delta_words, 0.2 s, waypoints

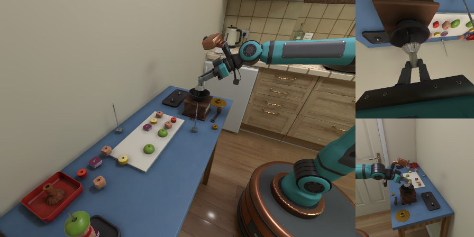R 118 288 713, -82 56 11, -13 0 -99, 19. Camera 475, 2 59 81, 100 -3 0

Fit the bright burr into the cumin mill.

R down 32 near 1 tipnear 1 close 19
